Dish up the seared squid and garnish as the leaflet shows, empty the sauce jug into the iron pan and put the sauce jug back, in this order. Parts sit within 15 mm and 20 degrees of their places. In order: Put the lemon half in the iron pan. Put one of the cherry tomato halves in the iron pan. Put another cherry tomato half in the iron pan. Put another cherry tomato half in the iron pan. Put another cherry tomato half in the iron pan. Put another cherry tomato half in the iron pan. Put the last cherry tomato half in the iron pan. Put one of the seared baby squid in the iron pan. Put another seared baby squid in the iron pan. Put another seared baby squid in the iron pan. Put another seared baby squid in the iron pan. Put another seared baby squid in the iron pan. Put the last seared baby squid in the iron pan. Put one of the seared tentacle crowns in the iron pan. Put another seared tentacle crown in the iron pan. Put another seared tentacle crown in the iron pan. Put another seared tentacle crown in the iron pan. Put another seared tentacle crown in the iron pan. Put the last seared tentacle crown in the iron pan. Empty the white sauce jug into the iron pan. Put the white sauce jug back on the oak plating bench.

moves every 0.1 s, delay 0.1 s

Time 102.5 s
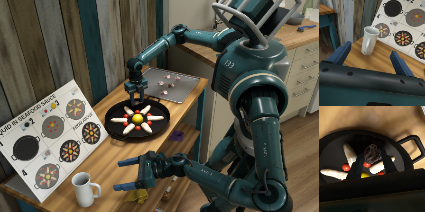C534 R470710563500600500583500556042e527633608 L462684418403526503503500600094e570651368

R501511501500500500511
R501506501
hold
R500500500
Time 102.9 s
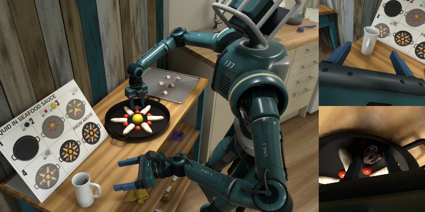C534 R470714563500600500583500556053e527634607 L462684418403526503503500600094e570651368

hold
hold
R500488500e501491502
R501474501
R505465510500501500500
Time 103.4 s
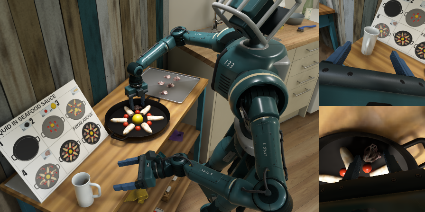C534 R471709563500600500583500556053e527631608 L462684418403526503503500600094e570651368

R510464521500502500500
R517471534500504500500
R522482544500506500500
R525491550500508499500
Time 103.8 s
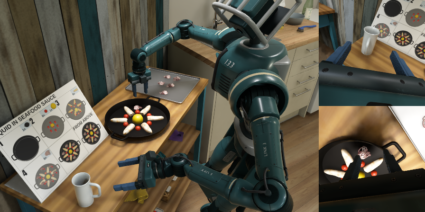C534 R477697577499600500586500551053e539626619 L462684418403526503503500600094e570651368

R525497550500508499503
R525500550500508500500e540495521
R526500551500508500500
R526500551500508500500
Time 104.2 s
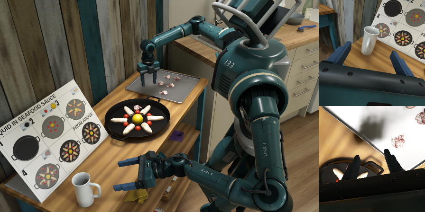C534 R488696599499600500592501540056e556625628 L462684418403526503503500600094e570651368

R526501551500507499500
R525503549500507499500
R523506545500507500500
R517511536
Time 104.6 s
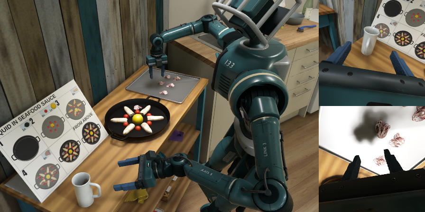C534 R497697618500600499595500531056e568625631 L462684418403526503503500600094e570651368

R512513525501501500500
R506510514
hold
R500500500
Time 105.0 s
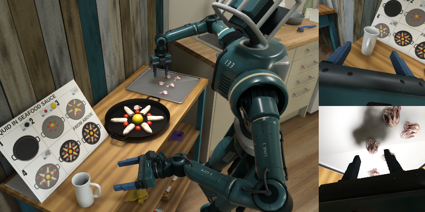C534 R502701627500600500596500529056e575626632 L462684418403526503503500600094e570651368

hold
R500502500
R502512500
R504522500
R503526501
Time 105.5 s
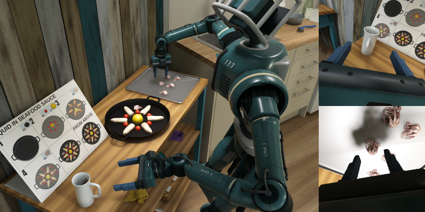C534 R502704627500600500596500529056e574626632 L462684418403526503503500600094e570651368

R501524501
R500519500
R500513499
R501507500
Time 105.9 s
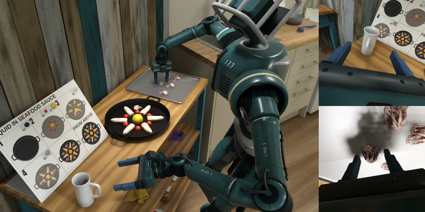C534 R503714627500600500596500529056e571628632 L462684418403526503503500600094e570651368

hold
hold
R500501501500500500479
hold
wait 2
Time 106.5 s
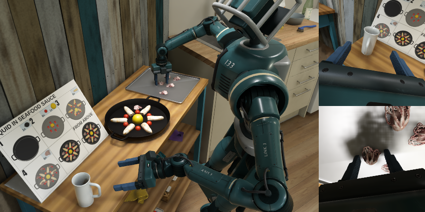C534 R503715627500600500596500529056e572628632 L462684418403526503503500600094e570651368

hold
hold
hold
hold
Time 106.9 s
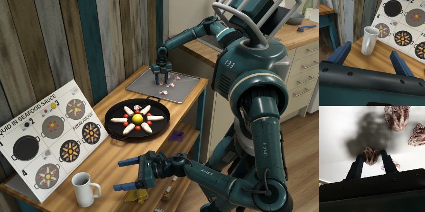C534 R503715628500600500596500529042e572628632 L462684418403526503503500600094e570651368

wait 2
R500487499
R499472497
R496462486
R493461472500501499500
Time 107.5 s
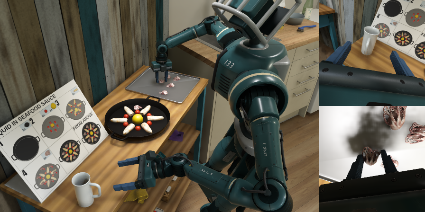C534 R503707626499600500596500529042e574626632 L462684418403526503503500600094e570651368

R489471458500503499500
R486483447500505500500e478496497
R486493442500506500500e469497495
R485498440499506500500e464498492
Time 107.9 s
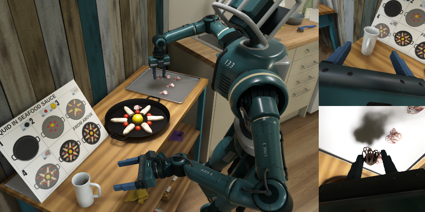C534 R498696607500600501597500524042e566625631 L462684418403526503503500600094e570651368

R485501440499506500500
R485500441500506500500
R486500441500507500500
R485500440499507500500e455500477
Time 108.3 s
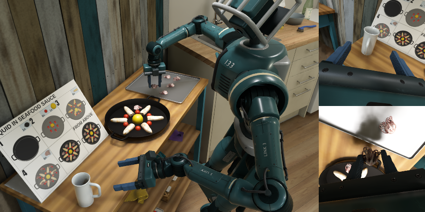C534 R492696581500600501599500515042e548626624 L462684418403526503503500600094e570651368

R485500440499507500500e454498472
R484500441500506500500e456502468
R485500441500506500500e457504463
R485500441500507500500e460503460
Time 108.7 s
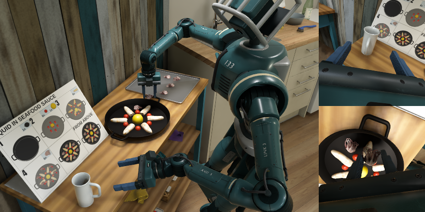C534 R485696555500600501600500505042e529626610 L462684418403526503503500600094e570651368

R485500440500507500500e463504457
R485501439499506500500e467503455
R485503440499506501500
R485508443500506501500
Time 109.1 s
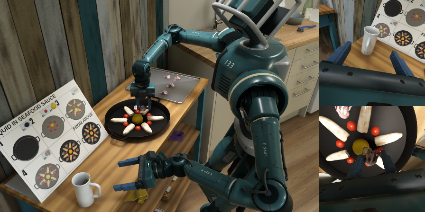C534 R479696528501600500600499495042e514628590 L462684418403526503503500600094e570651368

R488520451500504501500
R490531462500502501500
R494535479
R498532494
